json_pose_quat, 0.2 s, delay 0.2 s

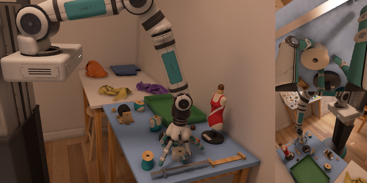R 588 -32 21, 0 0 -100, -46 89 0, 71, tips 0 -44 146, 112 -36 130, 25 35 146, -26 36 146, -112 -36 130. Base. Camera 370 -829 615, 5 93 -36, 100 -4 2
{"arm": {"position": [0.588, -0.032, 0.021], "rotation": [0.001, -0.239, 0.971, 0.001], "gripper": 0.071, "thumb": [0.000, -0.044, 0.146], "index": [0.112, -0.036, 0.130], "middle": [0.025, 0.035, 0.146], "ring": [-0.026, 0.036, 0.146], "little": [-0.112, -0.036, 0.130]}, "base": [0.000, 0.000, 0.000]}

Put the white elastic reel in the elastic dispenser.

{"arm": {"position": [0.586, -0.030, 0.057], "rotation": [0.000, -0.244, 0.970, 0.001], "gripper": 0.052, "thumb": [0.000, -0.038, 0.145], "index": [0.102, -0.033, 0.138], "middle": [0.022, 0.031, 0.145], "ring": [-0.022, 0.030, 0.145], "little": [-0.101, -0.033, 0.139]}}
